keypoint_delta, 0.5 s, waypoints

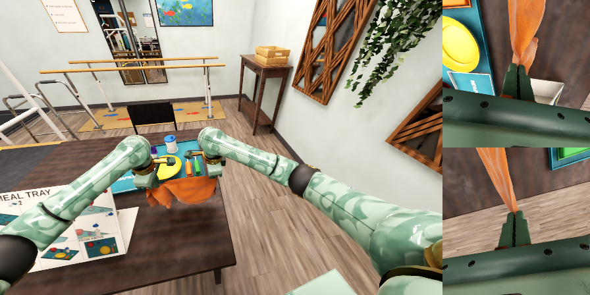R -33 480 395, -3 99 17, -20 -17 96, 2. L -252 478 349, -4 98 18, -2 17 -98, 2. Base. Head -18 40. Camera 678, 0 64 77, 100 0 0

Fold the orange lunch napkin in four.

R506553475500500501502502492 L505554475501499502500501493 B500500500
